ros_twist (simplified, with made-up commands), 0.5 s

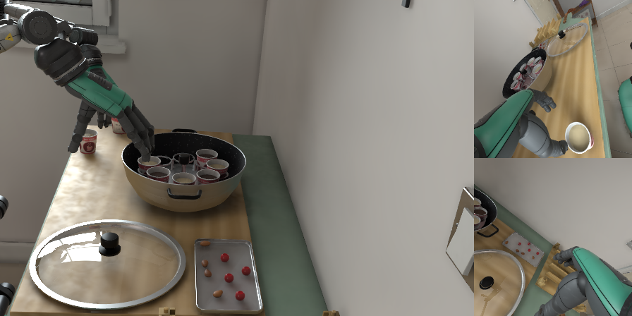R 465 -384 322, 0 0 -100, 100 0 0, 96, tips 15 -12 123, 21 106 124, 4 106 125, -13 107 122, -28 104 102. L 366 252 118, 1 0 -100, -54 84 -1, 63, tips 15 -8 125, 24 -86 125, 7 -86 125, -10 -40 66, -21 -39 60. Base. Camera 557 -1308 744, 12 90 -42, 99 -9 9

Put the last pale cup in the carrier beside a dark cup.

right_twist: {linear: {x: 0.000, y: 0.000, z: 0.000}, angular: {x: 0.00, y: 0.00, z: 0.00}}
right_gripper: {position: 0.096}
right_thumb: {thumb_x: 0.000, thumb_y: 0.000, thumb_z: 0.000}
right_index: {index_x: 0.000, index_y: 0.000, index_z: 0.000}
right_middle: {middle_x: 0.000, middle_y: 0.000, middle_z: 0.000}
right_ring: {ring_x: 0.000, ring_y: 0.000, ring_z: 0.000}
right_little: {little_x: 0.000, little_y: 0.000, little_z: 0.000}
left_twist: {linear: {x: -0.044, y: 0.023, z: -0.012}, angular: {x: -0.01, y: 0.00, z: -0.08}}
left_gripper: {position: 0.063}
left_thumb: {thumb_x: 0.000, thumb_y: 0.000, thumb_z: 0.000}
left_index: {index_x: 0.000, index_y: 0.000, index_z: 0.000}
left_middle: {middle_x: 0.000, middle_y: 0.000, middle_z: 0.000}
left_ring: {ring_x: 0.000, ring_y: 0.000, ring_z: 0.000}
left_little: {little_x: 0.000, little_y: 0.000, little_z: 0.000}
cmd_vel: {linear: {x: 0.000, y: 0.000}, angular: {z: 0.000}}
